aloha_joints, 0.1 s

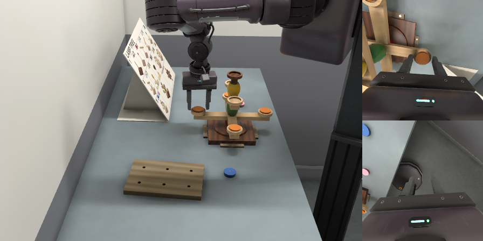R joints 80 118 -100 134 -73 -9 -51, 215 -430 172, 0 0 -100, -42 -91 0, 43. L joints 87 35 -114 113 -66 -12 -69, 376 113 108, 1 -2 -100, 82 57 0, 51. Torso joints 823. Base. Camera -190 1173 764, 44 -74 -51, -86 -52 1
[1.525, 0.608, -1.988, 1.977, -1.145, -0.216, -1.202, 0.46, 1.389, 2.058, -1.739, 2.330, -1.269, -0.160, -0.895, 0.39, 0.823, 0.000, 0.000, 0.000]

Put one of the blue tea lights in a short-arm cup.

[1.550, 0.694, -1.988, 2.046, -1.163, -0.215, -1.196, 0.53, 1.390, 2.059, -1.739, 2.334, -1.269, -0.161, -0.893, 0.39, 0.823, 0.000, 0.000, 0.000]
